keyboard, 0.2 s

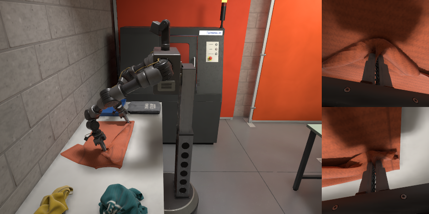R -296 907 1800, 46 89 0, 0 0 100, 4. L -403 904 1340, 32 95 0, 0 0 100, 4. Base. Camera 934, 0 39 92, 100 -1 0

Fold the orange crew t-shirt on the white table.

R> f1 x4 L> f1 x1
